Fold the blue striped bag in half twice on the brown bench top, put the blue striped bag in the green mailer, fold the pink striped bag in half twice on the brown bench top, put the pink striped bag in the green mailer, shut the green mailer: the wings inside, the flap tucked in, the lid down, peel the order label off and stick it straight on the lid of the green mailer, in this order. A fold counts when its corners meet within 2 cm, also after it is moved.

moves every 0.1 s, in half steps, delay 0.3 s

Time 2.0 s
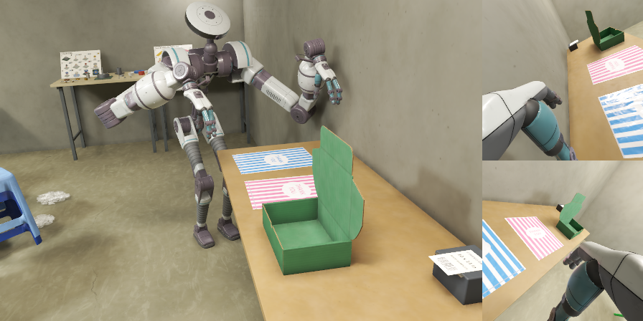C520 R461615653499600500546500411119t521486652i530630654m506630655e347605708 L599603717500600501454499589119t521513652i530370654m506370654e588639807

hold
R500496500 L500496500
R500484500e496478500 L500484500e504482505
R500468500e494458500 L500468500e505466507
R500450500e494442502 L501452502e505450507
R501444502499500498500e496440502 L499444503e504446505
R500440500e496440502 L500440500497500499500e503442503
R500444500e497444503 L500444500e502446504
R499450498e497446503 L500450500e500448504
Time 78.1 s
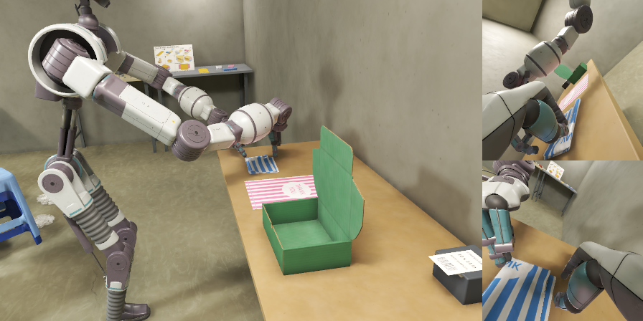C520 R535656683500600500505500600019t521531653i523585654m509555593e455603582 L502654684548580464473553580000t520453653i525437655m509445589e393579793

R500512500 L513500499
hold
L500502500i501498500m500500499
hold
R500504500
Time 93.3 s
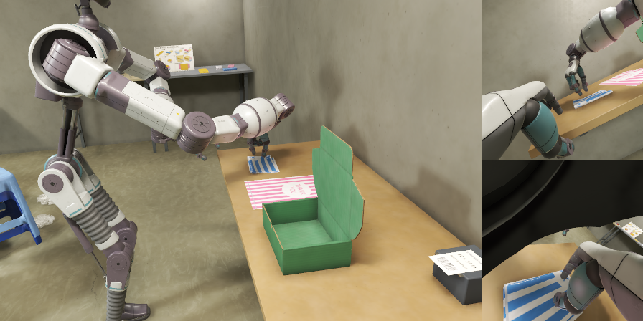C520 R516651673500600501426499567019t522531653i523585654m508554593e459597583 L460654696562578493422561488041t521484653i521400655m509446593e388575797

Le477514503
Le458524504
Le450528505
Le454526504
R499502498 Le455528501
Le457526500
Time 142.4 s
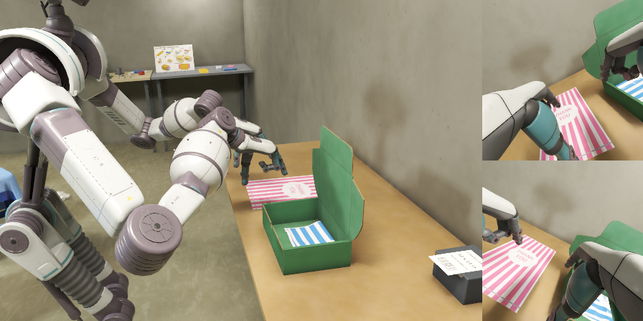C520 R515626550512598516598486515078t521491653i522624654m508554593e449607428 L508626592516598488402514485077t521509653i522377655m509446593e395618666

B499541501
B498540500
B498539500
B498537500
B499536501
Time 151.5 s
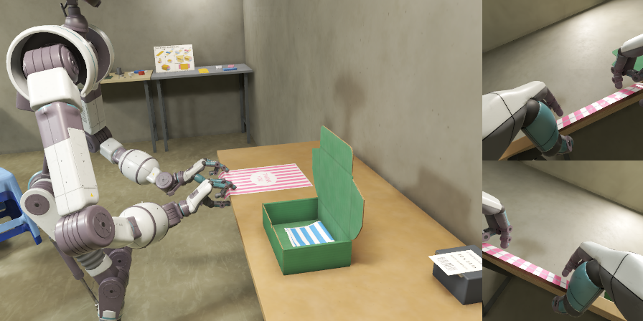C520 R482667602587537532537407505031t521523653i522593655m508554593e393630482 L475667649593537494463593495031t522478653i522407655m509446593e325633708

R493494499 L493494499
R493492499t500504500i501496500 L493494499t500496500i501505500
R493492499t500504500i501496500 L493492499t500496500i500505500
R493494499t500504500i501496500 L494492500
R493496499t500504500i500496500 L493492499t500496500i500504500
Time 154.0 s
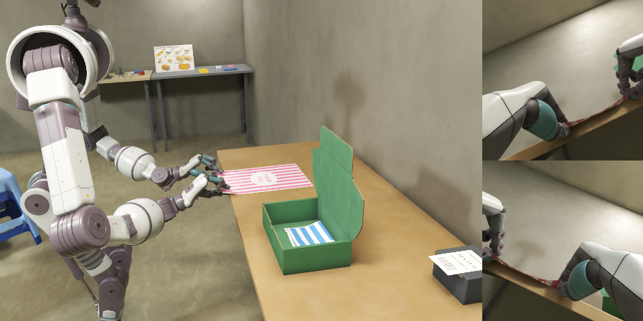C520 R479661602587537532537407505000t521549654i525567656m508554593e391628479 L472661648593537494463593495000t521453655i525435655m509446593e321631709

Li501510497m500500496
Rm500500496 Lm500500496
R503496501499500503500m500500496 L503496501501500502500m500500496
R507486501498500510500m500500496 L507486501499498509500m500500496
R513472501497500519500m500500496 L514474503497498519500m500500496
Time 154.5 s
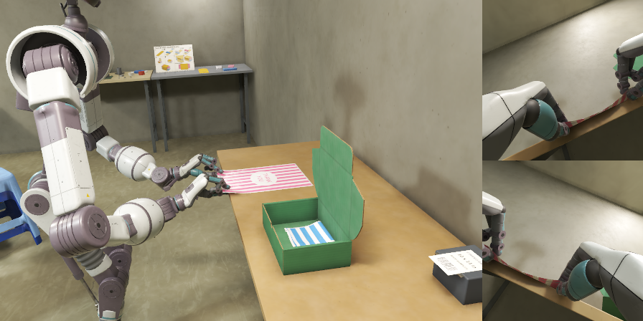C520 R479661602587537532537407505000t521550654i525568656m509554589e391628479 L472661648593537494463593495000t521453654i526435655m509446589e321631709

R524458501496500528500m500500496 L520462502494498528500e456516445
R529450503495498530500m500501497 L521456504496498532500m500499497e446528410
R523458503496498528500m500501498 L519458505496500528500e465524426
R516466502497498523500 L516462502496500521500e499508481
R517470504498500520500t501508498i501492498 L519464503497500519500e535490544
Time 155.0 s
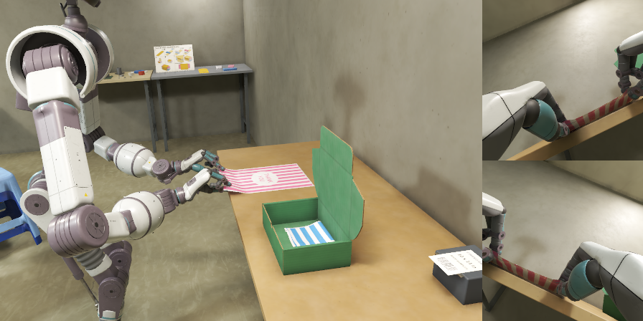C520 R482656603581550531550414508000t521550654i525567655m509554582e393626476 L475656649586550494450586492000t521453654i525436655m509446583e313634699

R522468506498500522500t501506498i501494498m500500501 L523468503496500521500e566476587
R531462507496500528500m500500502 L531464507496500528500e597464616
R539452506494498533500m500500503 L539456506495500535500
R545444505493498535500 L544450506494500539500
R551446507494498539500t501507498i501493498e587460507 L548448506494500539500
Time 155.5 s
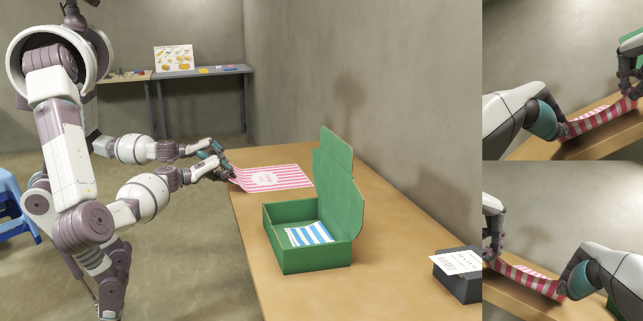C520 R487648604568566530567426510000t521549654i525567656m509555582e400622474 L480648650575566492434574489000t521453654i525436655m509445581e324632710

R556448509494500539500i501492498e597458516 L553450508494502539500
R561450512494500539500t501508498m500500499e600454522 L560452510493502540500
R564454513494500539500i501491498m500500498e597456529 L567456511493500540500
R572454512494500539500e596452534 L573456509493500540500
R576462510494500539500m500500498 L576462510494502539500
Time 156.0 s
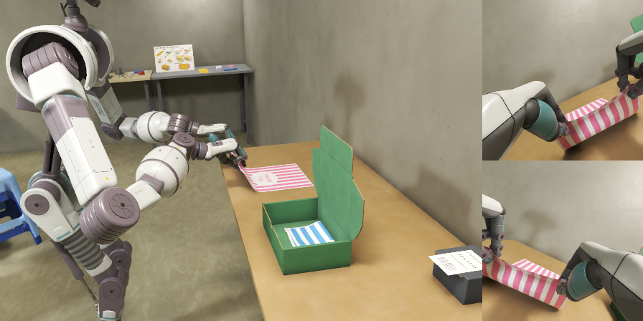C520 R498636605545586526586451514000t521550654i525567656m509555584e421613477 L491636651551585489414549486000t521453654i525436655m509445581e357621729

R579468513494498539500 L578468511494502539500
R583482513494498539500 L583482513494500537500
R589496515494500539500t501509497 L588498514492500538500
R590514515496500536500e569468562 L592516514494500537500
R591526517495500535500e562470565 L592528514495500535500
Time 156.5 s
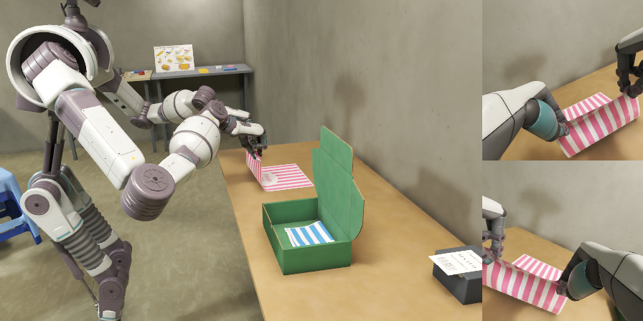C520 R514628608517596522597479515000t521549654i525567656m509555582e439604485 L506629654523596485403521485000t521453654i525436655m509445581e383614730

R588542514495500535500e556476572 L587540512495500535500
R583552513495500535500e550480579 L583550511495500535500
R578562511495500535500 L577560514495500535500
R574566513494500533500 L574566513495498535500
R570570512494500533500 L567570511497498534500
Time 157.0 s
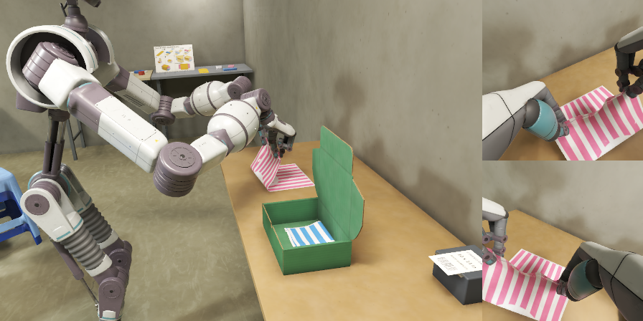C520 R535632611485597517598512516000t521550654i525567656m509555581e456596501 L527633657491597479402488485000t521453654i525436655m509445581e410607720

R563570511494500533500 L562568509496500532500
R549558508495502526500 L547554509497500525500
R532540504496502517500 L533538506498500516500
R515520500 L514520503
hold
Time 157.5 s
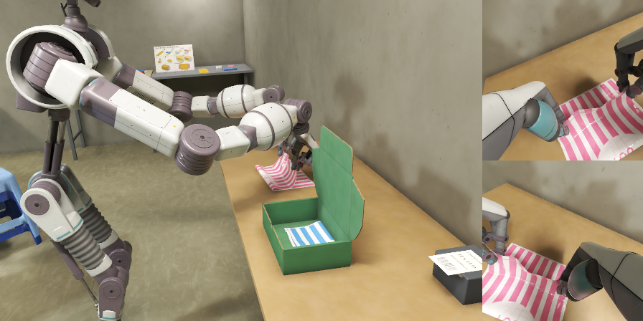C520 R553650614452587512588546515000t521550654i525567656m509555581e469590531 L545650660458587474412454487000t521453654i525436655m509445581e435598700

hold
Rt501507498i501493498 L498500501502498499500
Rt501506498i501494498m500500502
Rm500500503
hold
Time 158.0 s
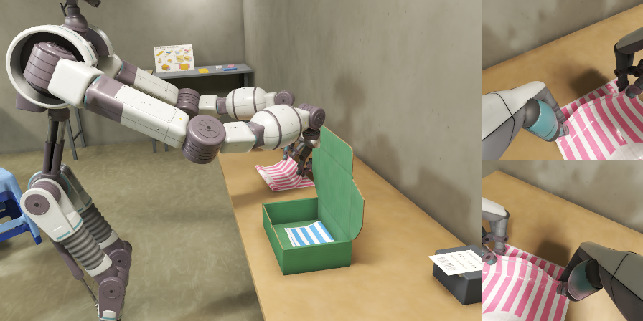C520 R556653615448585511585550514000t521550654i525567656m509555581e470588536 L548653660455585473414450487000t521453654i525436655m509445581e438597697

Rt501506499m500500502
hold
R506502500501498502500 L504504498499498503500
R517506499500496504500 L510506498500496504500
R526508500500494504500 L516508496500494504500
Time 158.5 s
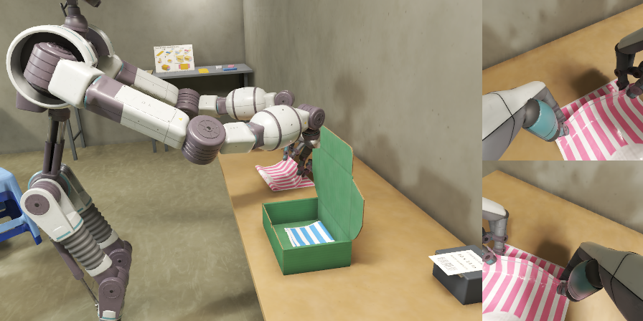C520 R556653615449585511586550514000t521550654i525568656m509555584e470588535 L548654660455585473414450486000t521453654i525436655m509445581e438597697

R528510499500492504500 L516508496500494504500
R521506498499494503500 L511506495
Rt501506498i501492498 L506500498500498500500
Rt501505498
hold
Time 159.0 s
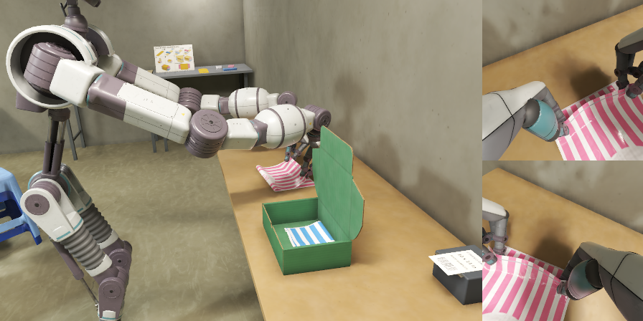C520 R560655614445583509583553517000t521551654i525569656m509555585e472585542 L550655660453583471417447483000t521453654i525436655m509445581e441595693

R500500500
Rt501508498
R500502500
hold
L500500500
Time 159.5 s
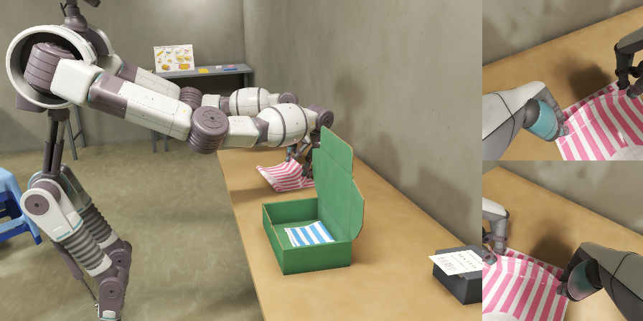C520 R561655614445583508583553518000t521549654i525567656m509555585e473584544 L551655659453583471417447483000t521453654i525436655m509445581e442595693

Rt501507498
R503498501499500503500t501500499i500501500m500500502 L503498501499500503500t501502500i500496501m500500502
R505496502t501485500i498518501m500499505 L505496502500500504500t500527501i497469503m500500507
R508492503500500504500t501475500i497525500m500500507 L509492501500500504500t501544500i496448500m500500507
R509490501t500475500i497525500m500500506 L509490501500500504500t501542499i497454499m500500508
R512478502501500497500t500484499i498516498m500500503 L512476502501500497500t501528498m500500506
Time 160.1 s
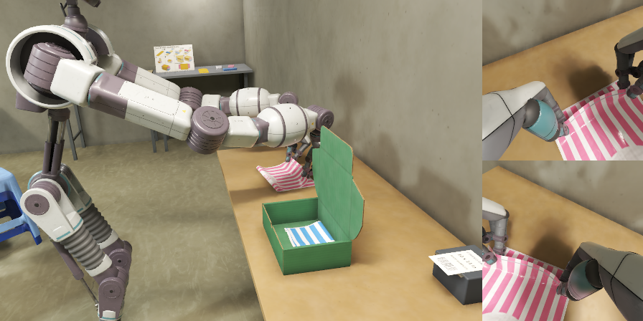C520 R561655614444583508582554518000t521548654i525567656m509555586e473583546 L551655659452583470417446483000t521454654i525435655m509445582e443594692

R513462501502500488500i499506498m500500502 L512466504502500488500t500513498i500480495
R510448498503500477500 L513452499505500476500i500491497
R501438493506502467500e486522402 L508442494509500468500i500496499
R475448480507502465500e470536376 L494456481511500469500
R447462466506502467500e457544364 L477476466512502476500e461528536
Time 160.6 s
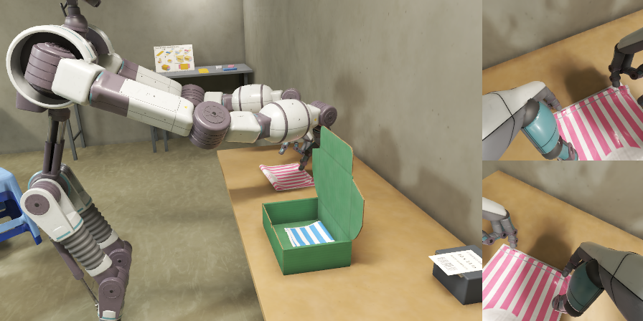C520 R565649615447584508584551518031t521523653i521594655m509554593e474582542 L554650660455585471416449482066t522501654i522383655m509445592e443593694

R425478455506502472500e444550363 L468498455511502480500e463530526
R417482452506504474500e437542368 L465504452512502482500
R413484452507504475500 L463506448512502482500
R410488450507502475500 L462508449513502484500
R410488450505502476500 L460508450513502484500
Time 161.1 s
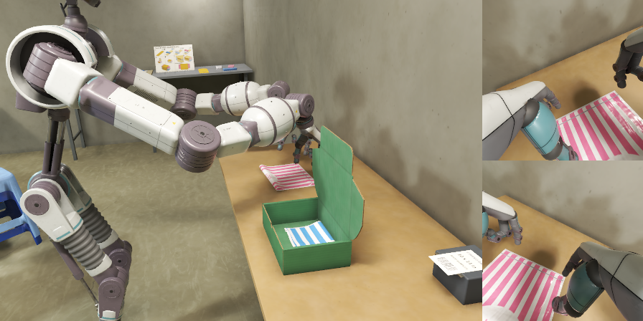C520 R555639608474596513595523518032t521522653i521594654m509554593e463591510 L551643654476595481406472479069t521503653i522382654m509445592e433600702

R412488450505502476500 L462508449513502484500
R414490449505504476500 L462510451513502484500
R417490450505504476500e425506412 L465508452514502486500
R431490459503502481500e438498428 L471506460510502487500
R449494471503500486500e453496450 L479504470507502491500
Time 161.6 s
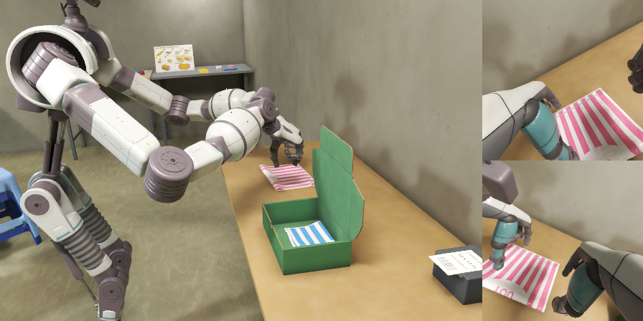C520 R534635596497598519599500516032t521522653i521594654m509554593e444598484 L543645641491599493403489478069t521503653i522382654m509445592e426607703

R472500485501500493500 L489504485
L496504495502502499500
R500502500 L500502500
hold
hold
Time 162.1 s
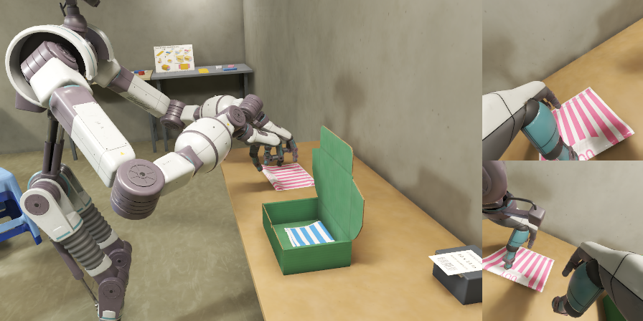C520 R522633589511597521598486515032t521522653i521594654m509554593e434598472 L537646634499600500402499479069t521503653i522382654m509445592e423610702

hold
R488504498498502496500 L503512501
R474508495498502490500 L504526505500498500500
R454514493495502483500 L505544507
R444512491495502476500 L508550508
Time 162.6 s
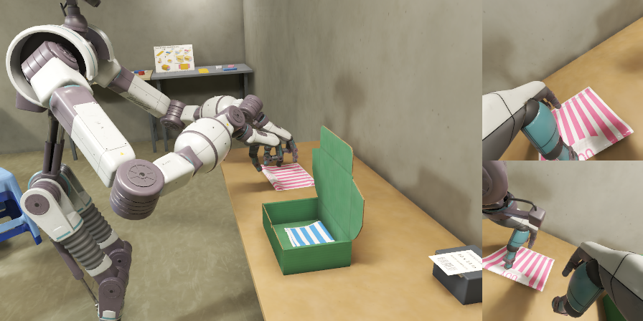C520 R522633588511597521598486515032t521522653i521594654m509554593e433598472 L537646634499600500402499480069t521503653i522382654m509445592e423610702

R443514493495502478500 L507550506
R455516495495502483500 L504542505e495506498
R466516497497502486500 L501534502
R476514499496500491500e482508492 L502526504
R487508499498500494500e491502495 L500516500
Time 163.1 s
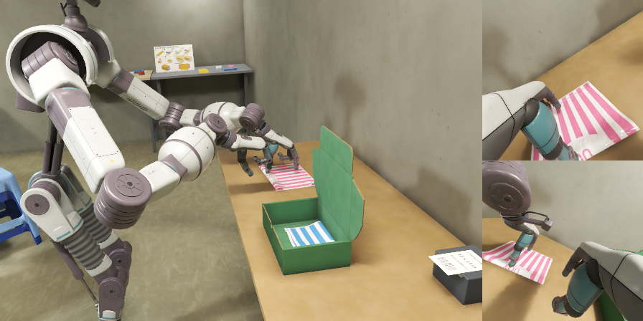C520 R511636587526595518595471513032t521522653i521594654m509554593e423603468 L539657635499600500402499479069t521503653i522382654m509445592e421613700

R496502500
hold
hold
Li500501501
hold
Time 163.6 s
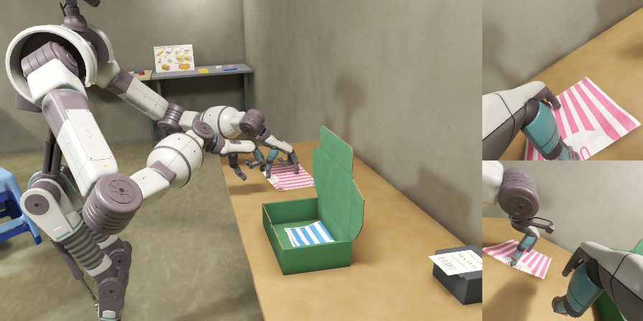C520 R506638586532593515593466514032t521522653i521594654m509554593e420604467 L539660635500600500402500479069t521503653i521381654m509445592e421614700

L498508501t501499500
R496500502 L492508501501508502500
R488502503501500497500 L486508502501518502500
R481506506500500496500 L478508500500528500500
R476508505500500496500 L471508499500534500500
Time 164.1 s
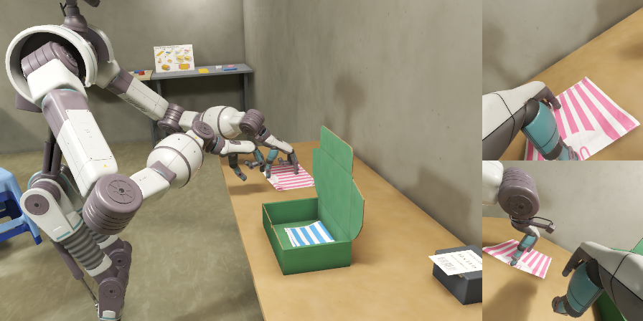C520 R506638586532593515593466514032t521522653i521594654m509554593e420604467 L539660635500600500402500479068t521502653i521381655m509445592e421614700

R476506505500500496500 L468508500500538500500t499501500
R478506505500500494500 L468508500500540500500t498501500i500502500
R476508505 L470508501500540500500
R476508505500500496500 L470508501498540501500i501502500
R478506505500502496500e488506498 L472508501498540501500i501502500e489476541
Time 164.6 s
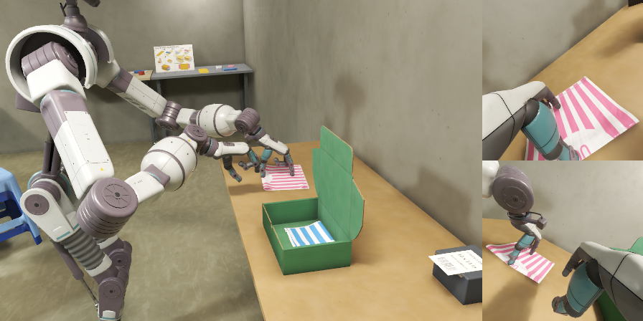C520 R501639587536592516591462514032t521522653i521594654m509554593e416607466 L532660635500600501400500509068t523502653i521381655m509445592e416611709

R478506505500502496500 L470508500500540500500e491474541
R478504505500500496500 L471508499500540500500t499501500
R478508505500500496500 L472508501498540501500i501502500
R478508505500500496500 L472508501498540501500
R478508505500500496500 L470508501498540501500t499500500
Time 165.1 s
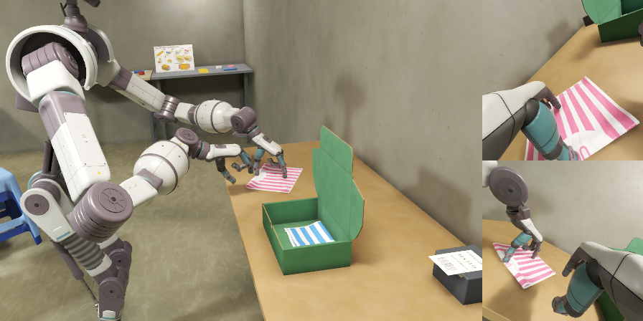C520 R495641588539591516590459513032t521522653i521594654m509554593e413608466 L526660635500600501408499539068t521502653i521382654m509445592e414606717

R478506505500500496500 L470508500498540501500
R478508505500500496500 L470508501500540500500i500501501
R478506505500500494500 L471508499500540500500
R478508505 L472508501499540503500t501500500
R476508505500500496500 L470508501499540503500
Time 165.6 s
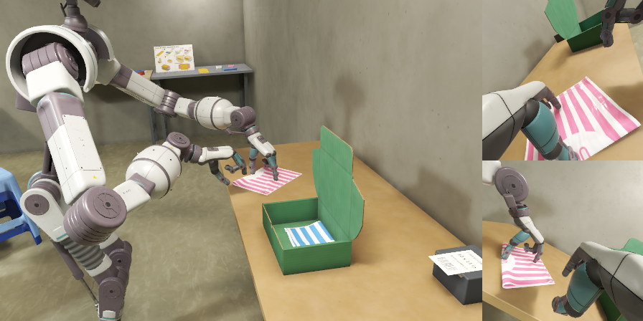C520 R489642590543589516588455513032t521522653i521594654m509554593e408612466 L518660634500600501429499570068t520502653i522383654m509445592e413600725

R476508505500500496500 L470508501499540503500
R476508505500500496500e486508502 L470508500501540502500
R476508505500500496500e487506501 L469508498501540502500
R478506505500500496500e486508502 L467508498501540502500t501501500
R476506505500500496500e482510503 L470508500501538502500
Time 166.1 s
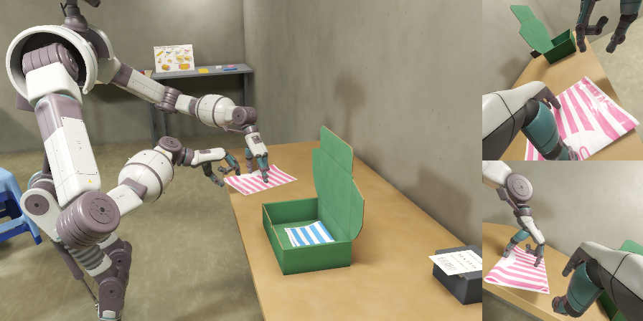C520 R484644591547587516586451513032t521522653i521594654m509554593e404614466 L512660634500600501453499588068t520502653i521382655m509445592e414597727

R478508505500500496500e484508502 L472508501501532502500t502500500
R484506504500500496500 L478506500501526502500
R493504503 L487500499501516502500t502500500i502502500
L494488500
L497472499
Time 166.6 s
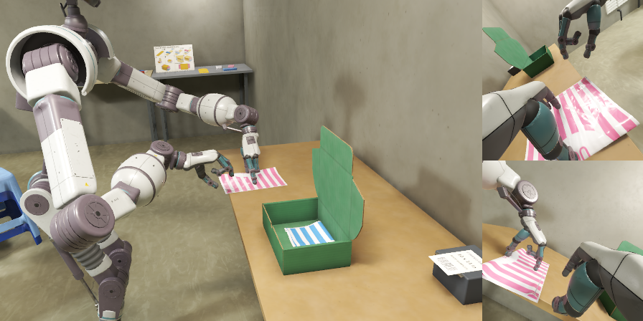C520 R478645592551585517584447513032t521522653i521594654m509554593e399616467 L505660634501600501484500599069t521502653i521382655m509445592e415596727

L500458500i500499500
L500462500t499500500i499498500e508480508
L500472500
hold
L500498500
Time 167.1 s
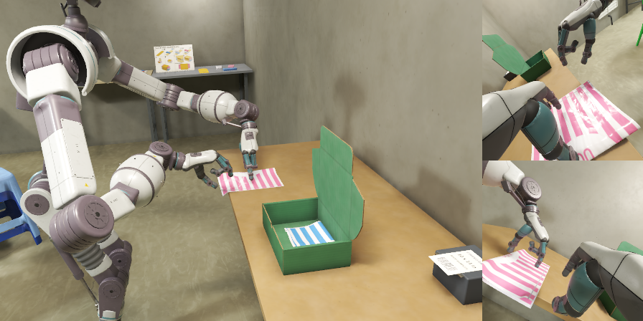C520 R477645592551584517584447513032t521522653i521594654m509554593e399616467 L504654634500600501486499599068t522502653i522383655m509445592e416593728

hold
hold
hold
Le504488505
Le512470513
L500500500e518454518
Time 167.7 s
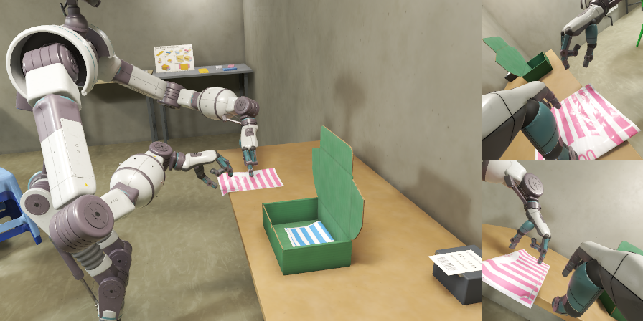C520 R477645592551585517584447513032t521522653i521594654m509554593e399616467 L504652634500600501486499599069t521503653i522382655m509445592e417592728

Le520448518
Le521448515
Le521448513
Le520450511
Le521448509
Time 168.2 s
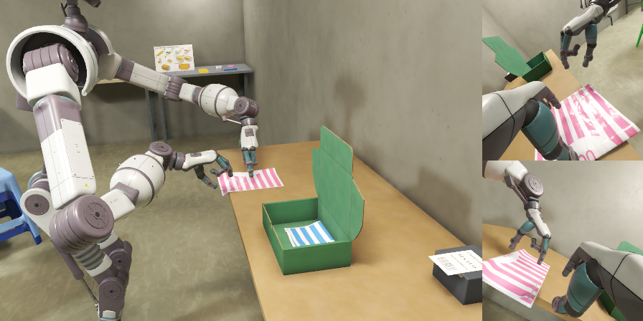C520 R477645592551584517584447513032t521522653i521594654m509554593e399616467 L504652634500600501487499599069t521503653i522382655m509445592e421581732

Le520448507
Le521450504
L498500501498498501500t500497500i500502500e513460505
R499502503 L490500502496490500500t500494500i500506500e489486515
R499502507 L483500505494482496500t500490500i500509500
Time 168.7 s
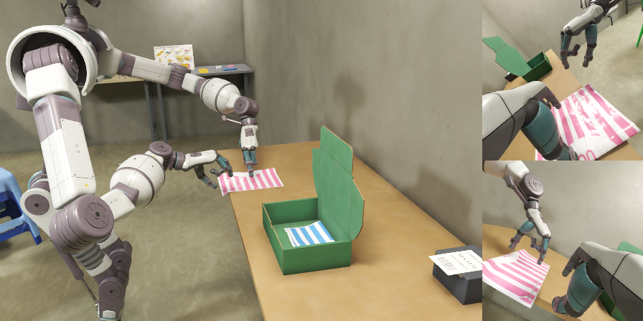C520 R477645592551585517584447513032t521522653i521594654m509554593e399616467 L504652634500600501486499599069t521503653i522382655m509445592e425571734

R496504512502500499500 L473502509491474493500t500489500i500511500
R495502515 L469498508487468490500t500489500i500511500
R495506513 L465500510487466490500t500489500i500511500
R496506512 L466500507487466488500t500498500i500503500
R496506512502498499500 L468500507487466488500
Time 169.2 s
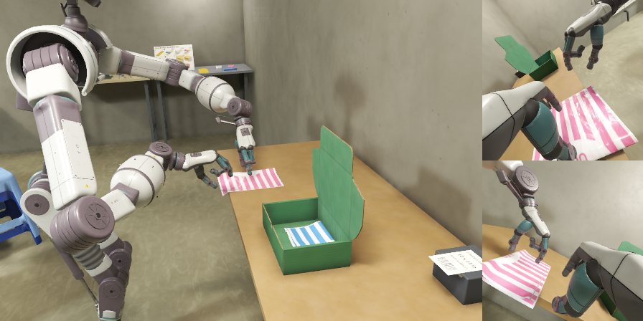C520 R477646594551584517584447512032t521522653i521594654m509554593e399617468 L501652635504600497473504596053t522492653i522393655m509445592e422566739

R497504514 L467502505487464488500t499500500i500502500
R497504514 L468498507485464491500t500496500
R497504514502500499500 L466500506485466491500
R498504512 L468500507487466488500t500498500i500502500e417562513
R498504512 L470502506488464487500i499500500e418562506
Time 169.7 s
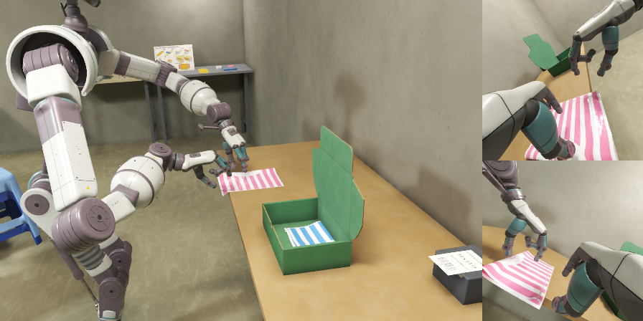C520 R476647597551584519584446512032t521522653i521594654m509554593e398620471 L492652636516598488443519580043t521486653i522400655m509445592e402571750

R498504512502498499500 L472502505489466489500i500501500e423558502
R496504512 L474502506487466490500t500496500i500504500m500500499e422562495
R496506512 L472504505487466490500t500499500i500501500m500500501
R496504512 L472502505489466489500i500499500
R496502512501500497500e504504509 L470500506489466489500i500498500
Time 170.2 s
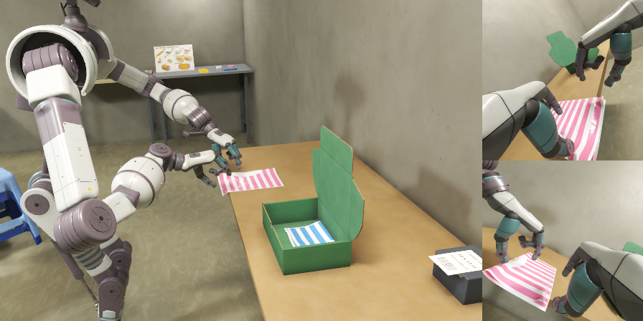C520 R475648601551583521583446512032t521522653i521594654m509554593e398622473 L485651637529594484425533558039t521483653i521402655m509445592e382585751

R496504512 L470502506489464489500
R498504512502500499500 L470504506488464487500
R497506514 L469504504488464487500
R497506514502498499500 L470504506489462489500
R497506514 L469504504489462489500e427564448
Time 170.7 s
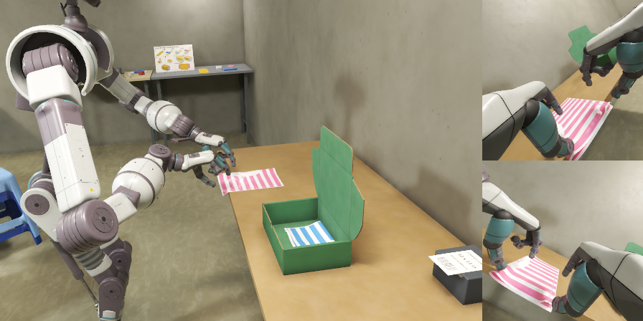C520 R475649604552583521583445512032t521522653i521594654m509554593e398624476 L478651639542589484415545529038t521482653i521402655m509445593e362602745

R496506512501498497500 L467504505489464489500
R495508513503500497500 L467506505488464487500
R493520509504500488500 L471518503492472480500
R490532506505498476500 L474528500496480469500e412550434
R485544500506498467500 L478538500500490463500
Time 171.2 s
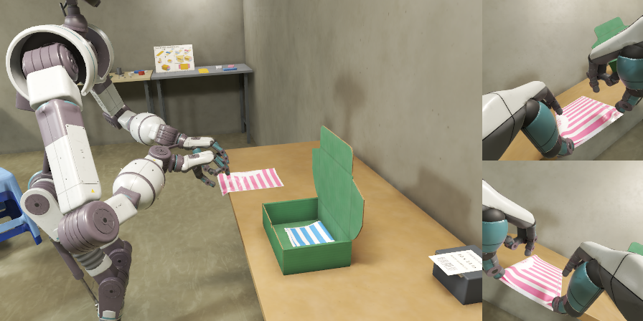C520 R474651607553582523582444512032t521522653i521594654m509554593e397626478 L471651640554583489416554498038t521482653i522402655m509445593e343616733

R486548497508498462500e457514500 L482542499502496462500
R486552497508498462500e464514506 L486546497504500462500
R488552498508498462500e475514513 L488548498506502461500
R500546500506498463500e489514522 L500544500506502463500
R516540502505498465500e507514527 L515536500503502466500
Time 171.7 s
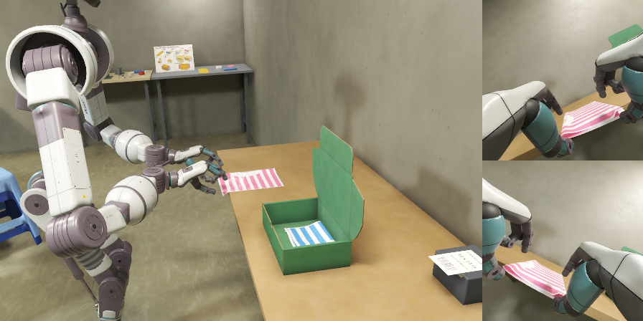C520 R471660608572564528564424509032t521522653i521594654m509554593e388629479 L466658641577564493436576490038t521482653i522402655m509445593e324625719

R533526506505498474500 L533522502503502475500
R544512506503500486500 L540512503502502484500
R544500506501500493500 L541502505501500491500
R536500504500500496500 L535502505500500496500
R522500502500500496500 L521500504501500497500
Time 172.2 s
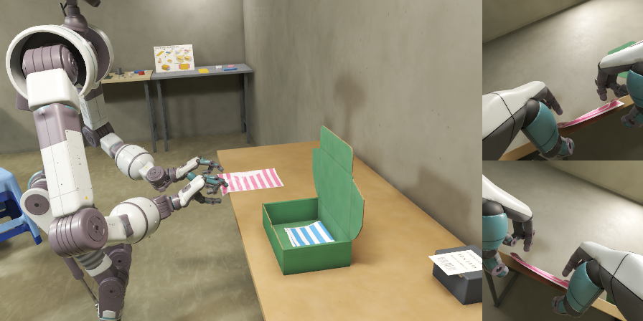C520 R475667609584543532543410506032t521522653i521594654m509554593e388632484 L470664641590543494456590494038t521482653i522402655m509445593e327629715

hold
hold
hold
R500500500
R500500500t500504500i500498500 Lt500497500i500503500
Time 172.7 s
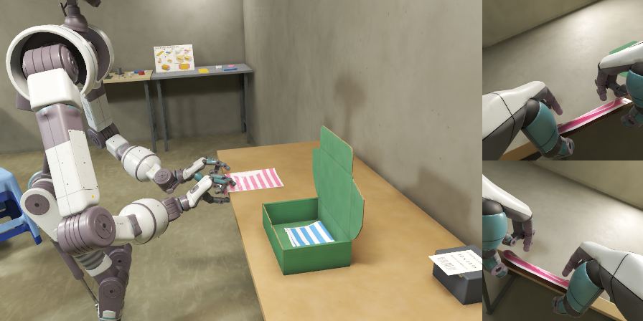C520 R482667610586540532540409506032t521522653i521594654m509554593e392633487 L476664642591540494460591494038t521482653i522402655m509445593e333631714

R497496499t500505500i500496500 L497500499t500495500i500505500
R493494499501500497500t500505500 L495498498499500498500t500495500i500505500
R491494499t500504500i501496500 L493498499501500497500t500495500i500505500
R491496499t500504500i501496500 L494498500501500497500t500496500i500505500
R493494499499500498500 L496498500501500497500t500496500i501505500
R493494499t500503500i500497500 L496498500t500496500i501505500
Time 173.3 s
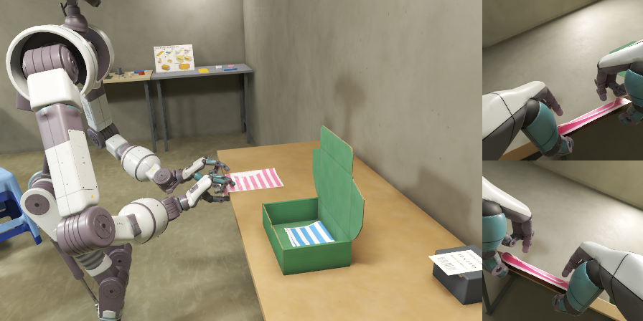C520 R481666609586539532539408506025t522527653i522591654m509554593e391633486 L475663642592539494460592494032t521478653i522407655m509445593e332631714

R493494499500500496500t500503500i500497500 L496500500501500497500t500496500i500505500
R494494500t500504500 L496498500t500496500i500505500
R496494500i500497500 L495498498499500498500t500496500i500505500
R498492501t500504500i500497500 L497496497t500495500i501505500
R498492501t499504500 L497496499t500495500i501505500
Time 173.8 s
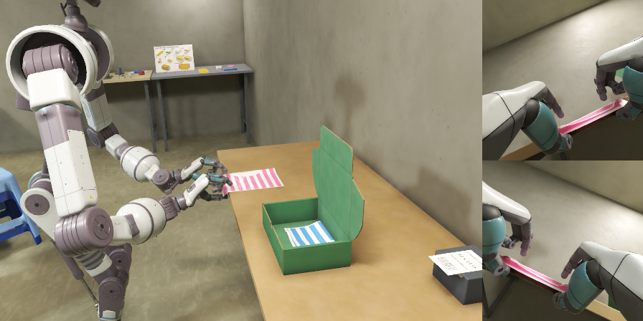C520 R479665609587537532538408506020t522531653i523587654m509554593e391633486 L474663642592538494462592495024t521473653i523413655m509445593e332630715

R498492501i500497500 L497496499t500495500i501505500
R498492501t499504500i500497500 L497496499t500495500i500505500
R498492501t500504500i500497500 Lt500495500i500505500
R498492501t500504500i500497500 L497496499t500495500i500505500
R497494499t500504500i500497500 Lt500495500i501505500
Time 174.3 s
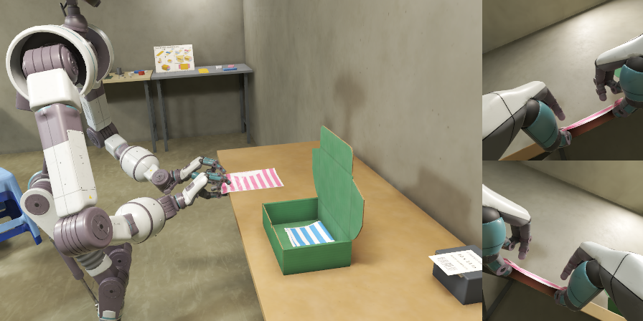C520 R478663609587537532537407506012t521536653i523582654m509554593e390633485 L473662641593537494463593495012t521466653i524421655m509445593e331630715

Rt500504500i500497500 Lt500495500i501505500
Rt500504500i500497500 Lt500495500i501505500
Rt500504500i500497500 Lt500495500i501505500
R501500502t500504500i500496500 Lt500495500i501505500
Rt500504500 Lt499495500i500505500
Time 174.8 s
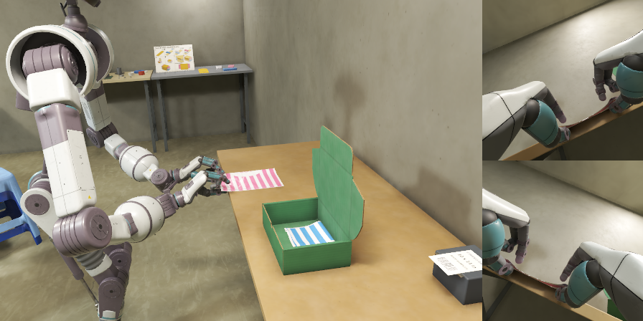C520 R478661609587537532537407505004t521542653i523578655m509554593e390632485 L473661641593537494463593495001t522459653i524429655m509445593e331630715

Rt500504500i500496500 Lt499495500i500505499
Rt500504500i501496500 Lt500495500i501505499
Rt500504500 Lt500493499
Rt500504500i501496500 Lt500492499i501505499
Rt500504500i500496500 Lt500493498m500500499
